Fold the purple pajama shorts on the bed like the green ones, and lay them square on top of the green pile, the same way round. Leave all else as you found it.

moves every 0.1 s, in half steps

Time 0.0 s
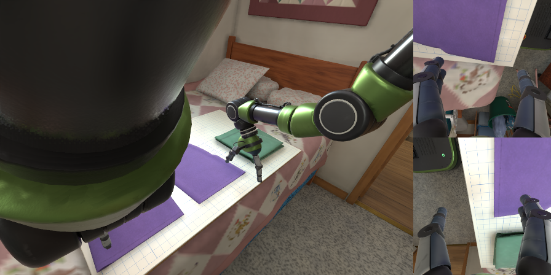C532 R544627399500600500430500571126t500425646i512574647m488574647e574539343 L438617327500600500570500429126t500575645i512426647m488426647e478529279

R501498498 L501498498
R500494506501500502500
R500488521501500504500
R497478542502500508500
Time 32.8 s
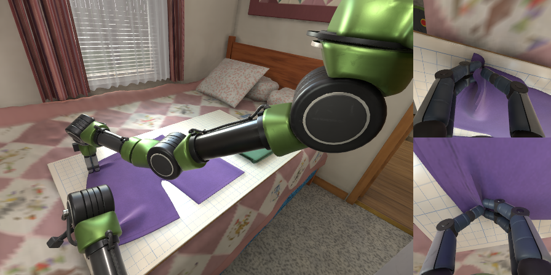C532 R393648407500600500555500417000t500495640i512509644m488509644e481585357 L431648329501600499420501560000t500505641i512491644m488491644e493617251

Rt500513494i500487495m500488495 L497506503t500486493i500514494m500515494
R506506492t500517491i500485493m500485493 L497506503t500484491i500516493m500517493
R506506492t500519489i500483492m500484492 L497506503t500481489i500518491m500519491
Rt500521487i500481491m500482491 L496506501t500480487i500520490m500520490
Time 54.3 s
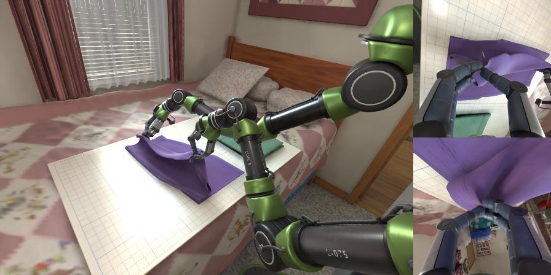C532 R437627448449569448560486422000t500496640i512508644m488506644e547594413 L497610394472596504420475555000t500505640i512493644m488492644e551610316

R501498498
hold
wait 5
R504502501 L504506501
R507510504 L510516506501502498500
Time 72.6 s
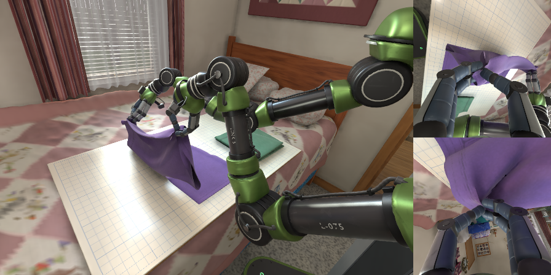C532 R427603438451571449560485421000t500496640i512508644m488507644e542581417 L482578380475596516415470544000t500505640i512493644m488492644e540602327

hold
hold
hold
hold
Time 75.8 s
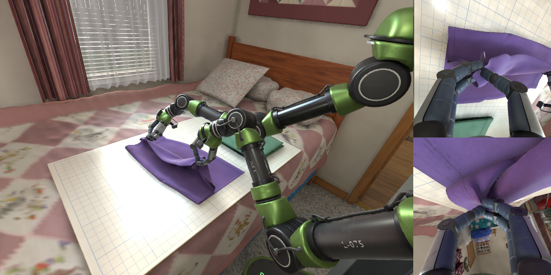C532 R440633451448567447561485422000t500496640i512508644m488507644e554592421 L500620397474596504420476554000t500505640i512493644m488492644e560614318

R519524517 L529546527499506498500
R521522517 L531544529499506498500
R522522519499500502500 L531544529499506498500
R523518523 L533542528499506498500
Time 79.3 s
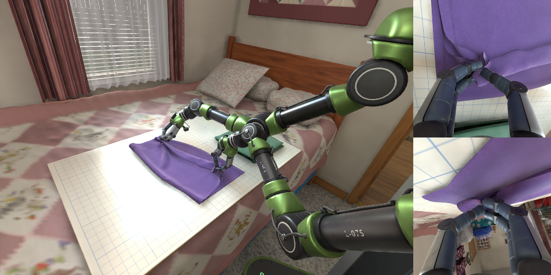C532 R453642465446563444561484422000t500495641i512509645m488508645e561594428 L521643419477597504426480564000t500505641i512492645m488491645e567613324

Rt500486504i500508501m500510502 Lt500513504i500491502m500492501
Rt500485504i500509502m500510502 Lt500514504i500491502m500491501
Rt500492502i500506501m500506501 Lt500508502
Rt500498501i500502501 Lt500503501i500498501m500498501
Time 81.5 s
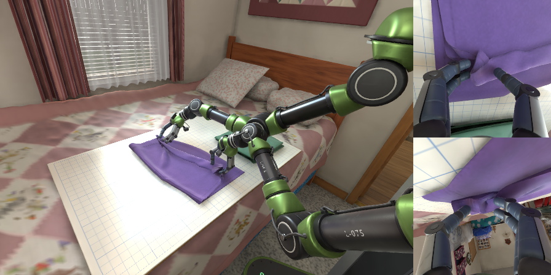C532 R453642465446563444561484422040t500471646i512528647m488528647e561594428 L521643419477597504426480564041t500530646i512472647m488472647e567613323

Lt500503500
hold
Rm500501500 Lm500499500
Rt500496500i500503500m500503500 Lt500504500i500497500m500497500
Ri500503500 Li500497500
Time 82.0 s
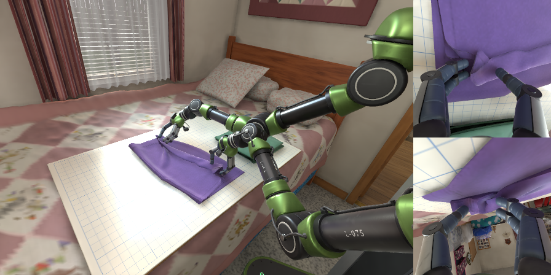C532 R453642465446563444561484422049t500466646i512533647m488533647e561594428 L521643419477597504426480564049t500534646i512467647m488467647e567613323

hold
hold
Rt500496500i500504500m500504500 Lt500503500i500496500m500496500
Lt500503500
hold
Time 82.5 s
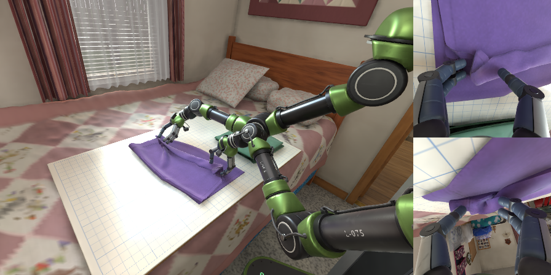C532 R453642465446563444561484422058t500462646i512537647m488537647e561594428 L521643419477597504426480564058t500538646i512463647m488463647e567613323

Rt500498500
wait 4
R507498504
R513498511499502498500
R520498519
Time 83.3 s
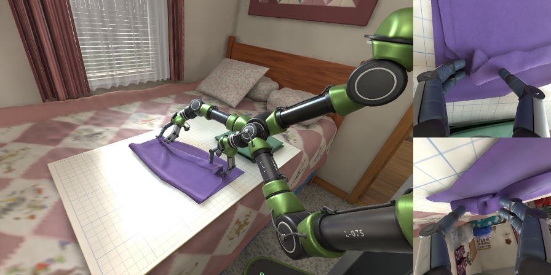C532 R454642467446563444561484422059t500461646i512537647m488537647e561595428 L521643419477597504426480564058t500538646i512463647m488463647e567613323

R524498526499504496500
R527498530499504496500
R528496532499504496500
R528496532499504496500
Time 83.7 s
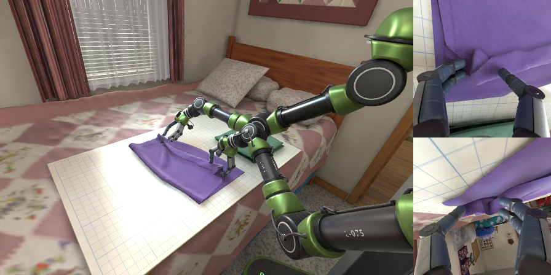C532 R459642473446564445558482421059t500461646i512537647m488537647e563594430 L521643419477597504426480564058t500538646i512463647m488463647e567613323

R528496534499504496500
R528498532499504496500
R528498532499504496500
R528498532498502494500
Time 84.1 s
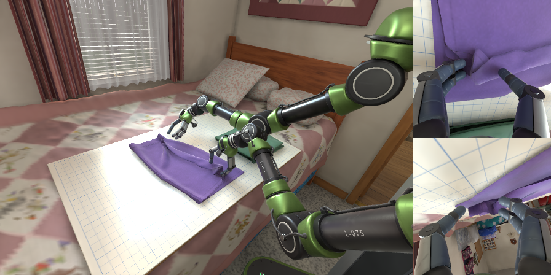C532 R464642479446564446556480420059t500461646i512537647m488537647e565594433 L521643419477597504426480564058t500538646i512463647m488463647e567613323

R527496530498502494500
R524496526499502496500
R520498519499502498500
hold
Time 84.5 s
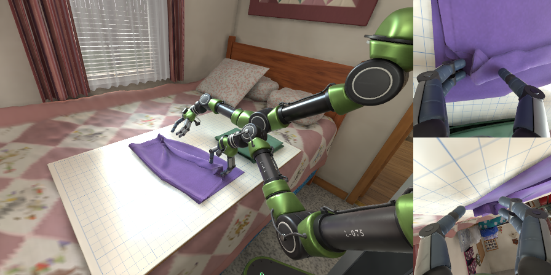C532 R468642483447565446555478419059t500461646i512537647m488537647e565592436 L521643419477597504426480564058t500538646i512463647m488463647e567613323

R507496504
R502496499
hold
hold
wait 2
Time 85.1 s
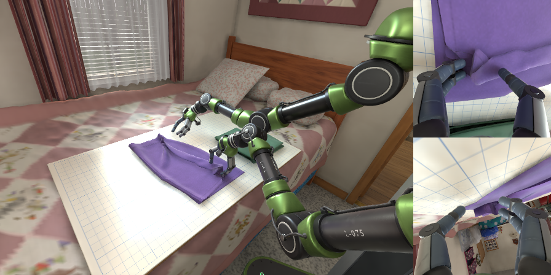C532 R468642484447565446555478419059t500461646i512537647m488537647e566592436 L521643419477597504426480564058t500538646i512463647m488463647e567613323

R503486495505500495500 L501490498501500498500t500501500i500499500m500499500
R503474495511500488500 L499482498501498496500t500502500i500497500m500498500
R502460491518500482500 L495470497500498494500
R502450487523500479500 L492464494498498492500t500503500i500496500m500497500
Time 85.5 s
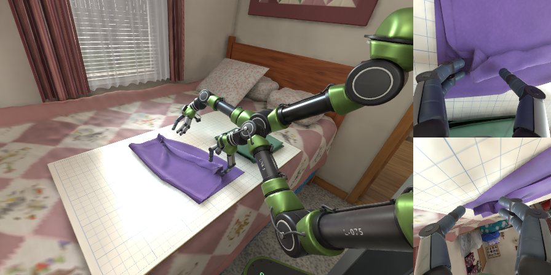C532 R468638483452573451553479418059t500461646i512537647m488537647e565593435 L521640419479598504425482564062t500540646i512461647m488461646e567612324

R501446481528498475500 L488460493499496490500
R500446477530498473500 L483462490499496488500t500503500i500497500m500496500
R496450472529498471500 L476464488499496488500
R493454469529498471500 L471466487499496488500t500503500i500497500m500497500
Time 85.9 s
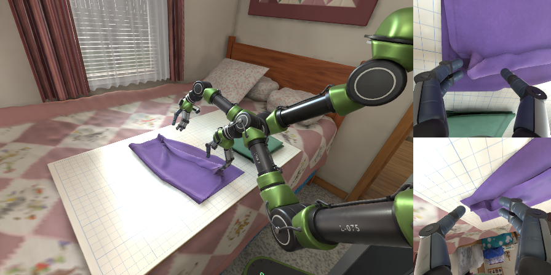C532 R468630480465587465551486415059t500461646i512537647m488537647e562594430 L518634417486599502423488562068t500543646i512458647m488458647e564610327

R492460463529498471500 L465468485499496490500m500498500
R490464459529498471500 L460470484499496490500t500503500i500497500m500497500
R487466454529500471500 L455472480499496490500
R486470450530500473500 L450476479499496488500t500503500i500497500m500497500
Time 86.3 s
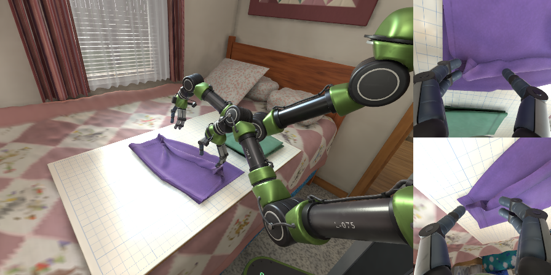C532 R466624473482597481549493413059t500461646i512537647m488537647e556593424 L510629414493600501420494560073t500546646i512455647m488455647e559608329

R485474446528500473500 L446478478499496490500
R484480444528498473500 L443482477497496490500t500503500i500498500m500498500
R486486450523498477500 L450484479498498492500
R488490458518498482500 L460488482500498494500i500499500
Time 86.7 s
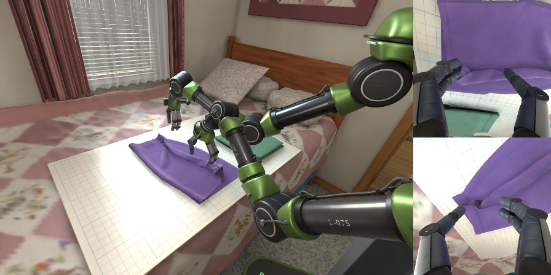C532 R464621465497600497549499413059t500461646i512537647m488537647e549591416 L501626411499600500419499559078t500548646i512453647m488453647e553605330

R493492475511500488500 L476494488m500499500
L490496493
L499496496500500500500
hold
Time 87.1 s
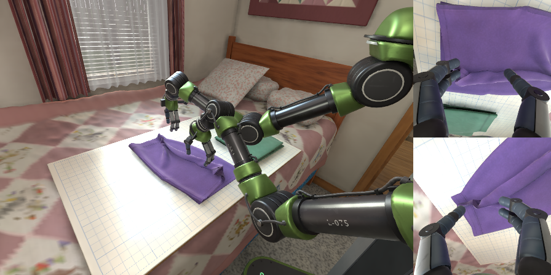C532 R463620463501600501549500413059t500461646i512537647m488537647e547590414 L499625410500600500419500558079t500549646i512453647m488453647e551605330

hold
R495500483 L497498488m500501500
R487500468502498499500 L490496478500498500500
R478504452505498496500 L483494463500496500500t500496500i500503500m500503500
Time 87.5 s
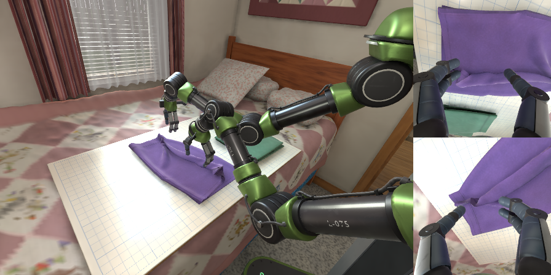C532 R462621460501600501550500413059t500461646i512537647m488537647e547590413 L498625408500600500418500558078t500549646i512453647m488453647e551605329

R474510445507498494500 L478492452500496500500t500497500i500502500m500502500
R475516443507498494500 L475492447500496500500t500494500i500505500m500505500
R478524444507496494500 L474492445500496500500t500498500i500502500m500502500
R483532449507496494500 L474492445500494500500t500496500i500503500m500504500
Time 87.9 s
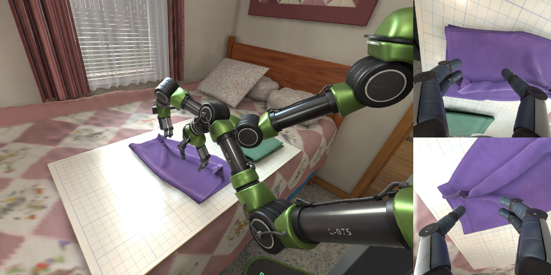C532 R457624450505600505551502414059t500461646i512537647m488537647e544589407 L493624399500600500417500556070t500544646i512457647m488457647e549607325

R487540454507496494500 L476492444498494501500t500499500i500501500m500501500
R491548461505498495500 L474492445500494500500
R495554466505498495500 L475492447t500499500m500501500
R500562471507498494500 L475492447500496500500t500500499i500501500
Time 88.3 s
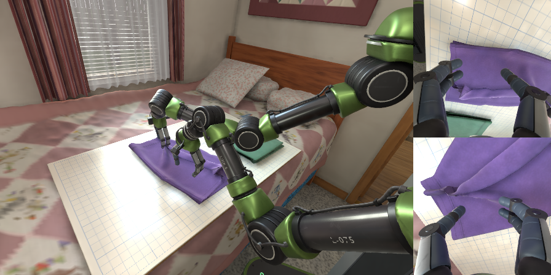C532 R456633444509599508553503415059t500461646i512537647m488537647e543589403 L488623390500600500415500553068t500543646i512457647m488458647e548610320

R504564478507496494500 L475490449498496501500t500499500i500500499
R508560483505496495500 L479492454498496501500i500502500
R509548489503498497500 L483494463498496501500
R512530499 L492498477
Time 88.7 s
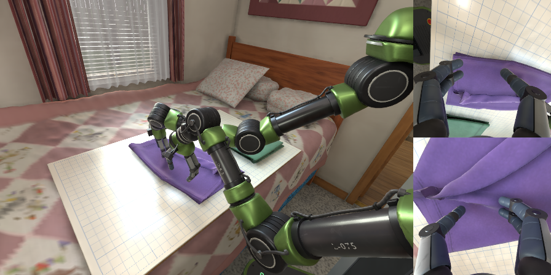C532 R457644441512599511554503416059t500461646i512537647m488537647e544591400 L484622382500600500414500551066t500542646i512459647m488458647e547611317

R515514510502500499500
R520502519 L501498496500500500500
R526500524
R533498528
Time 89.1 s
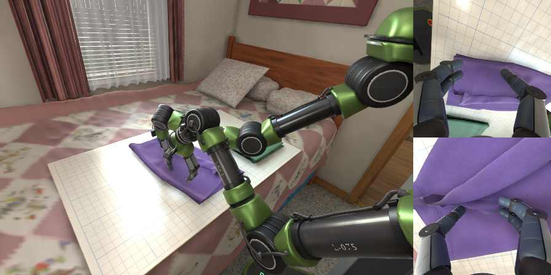C532 R460645445512599512554504416059t500461646i512537647m488537647e546593401 L484622381500600500414500551066t500542646i512459647m488458647e547611317

R536498531
R538500533
R538498533
R540500530
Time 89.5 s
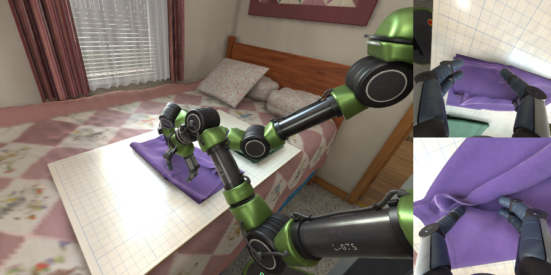C532 R466645451512599512554504416060t500461646i512537647m488538647e551598403 L484622381500600500414500551066t500542646i512459647m488458647e547611317

R540498530
R539500528
R539498528
R541500526
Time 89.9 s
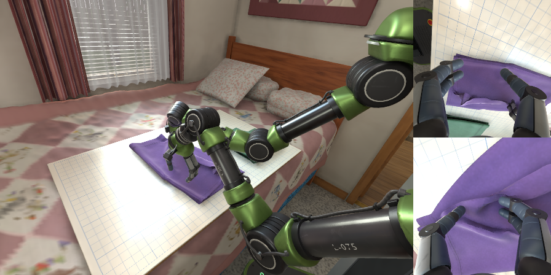C532 R473645456512599512554504416060t500461646i512537647m488538647e556602405 L484622381500600500414500551066t500542646i512459647m488458647e547611317

R541498526
R541498526
R540498524
R541500521
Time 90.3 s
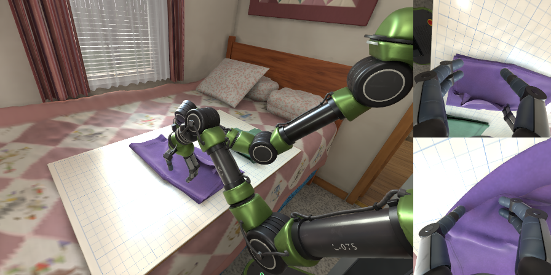C532 R480645461512599512554504416060t500461646i512537647m488538647e561605406 L484622381500600499414500551066t500542646i512459647m488458647e547611317

R541498520
R541498520
R541498520
R538498516
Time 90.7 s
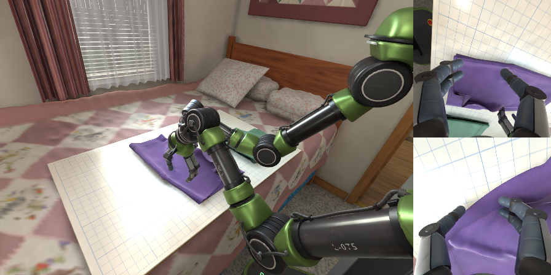C532 R488645465512599512554504416060t500461646i512537647m488538647e566608407 L484622381500600499414500551066t500542646i512459647m488458647e547611317

R533498514
R527496509
R523498506
hold
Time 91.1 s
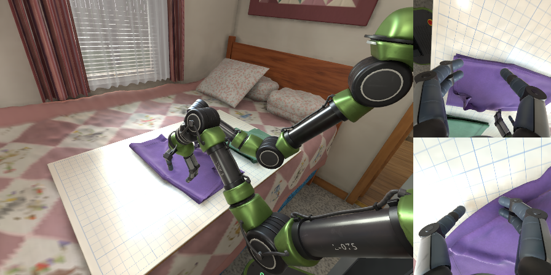C532 R492645467512599512554504416060t500461646i512537647m488538647e570610407 L484622381500600499414500551066t500542646i512459647m488458647e547611317

hold
hold
hold
hold
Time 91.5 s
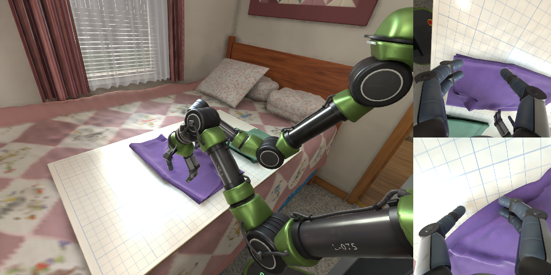C532 R492645467512599512554504416060t500461646i512537647m488538647e570610407 L484622381500600499414500551066t500542646i512459647m488458647e547611317

hold
hold
hold
hold
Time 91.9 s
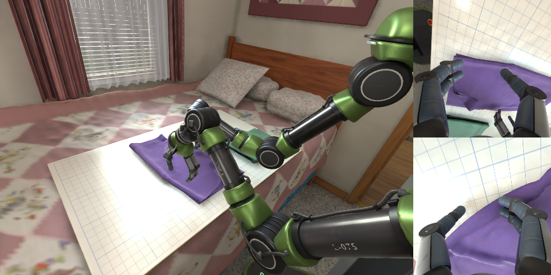C532 R492645467512599512554504416060t500461646i512537647m488538647e570610407 L484622381500600499414500551066t500542646i512459647m488458647e547611317

hold
hold
hold
hold
hold
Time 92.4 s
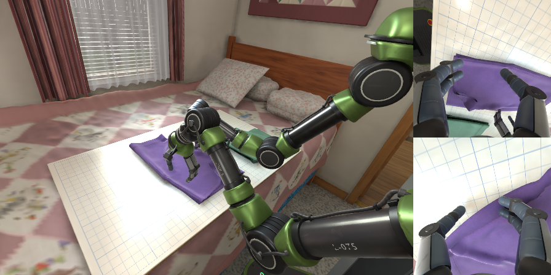C532 R492645467512599512554504416060t500461646i512537647m488538647e570610407 L484622381500600499414500551066t500542646i512459647m488458647e547611317

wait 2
R504488493498496501500
R504478484497494503500
R507470475495490505500
R509470466493488506500
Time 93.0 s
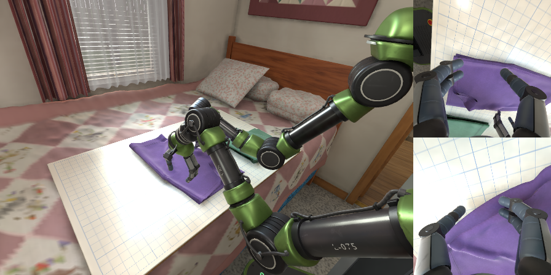C532 R493642465510599511557503418060t500461646i512537647m488538647e571611406 L484622381500600499414500551066t500542646i512459647m488458647e547611317

R512474461491484507500
R513482459491484507500
R517494458491484505500
R517502456491486507500
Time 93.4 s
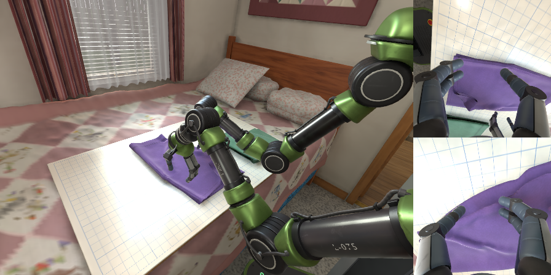C532 R495639458505600507564502423060t500461646i512537647m488538647e576614404 L484622381500600499414500551066t500542646i512459647m488458647e547611317

R518512455491486507500
R520520455491486507500
R520526459493486504500
R519524463493490504500
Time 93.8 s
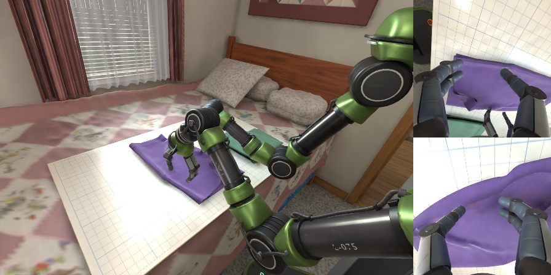C532 R498643450501600502571500429060t500461646i512537647m488538647e582617400 L484622381500600499414500551066t500542646i512459647m488458647e547611317

R517516472497494503500
R516508477
R519502478
R524498476
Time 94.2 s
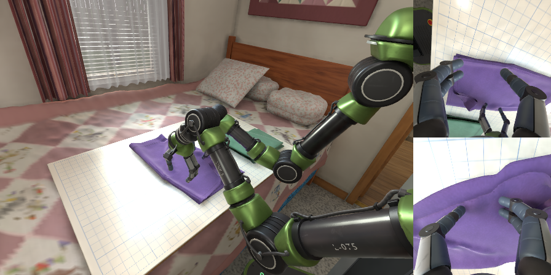C532 R500645446500600500573500431060t500461646i512537647m488538647e587619398 L484622381500600499414500551066t500542646i512459647m488458647e547611317

R530498473
R535498469
R539498468500502500500
R541500468
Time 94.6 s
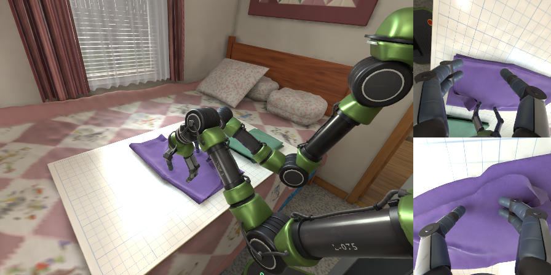C532 R506645441500600500572501431060t500461646i512537647m488538647e592621394 L484622381500600499414500551066t500542646i512459647m488458647e547611317

R541500470
R539498470
R540498474499502498500
R541498476
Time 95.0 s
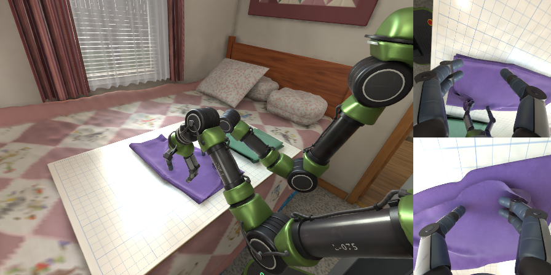C532 R514645436500600500572500430060t500461646i512537647m488538647e599623391 L484622381500600499414500551066t500542646i512459647m488458647e547611317

R542500478
R542500478
R542498480500502500500
R543498482
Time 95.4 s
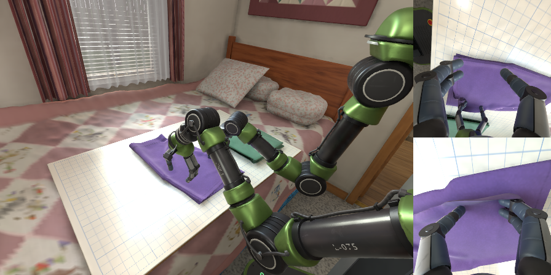C532 R521645432500600500571500430060t500461646i512537647m488538647e606624388 L484622381500600499414500551066t500542646i512459647m488458647e547611317

R545500483
R546500485
R546498487
R548498486500502500500t500501500
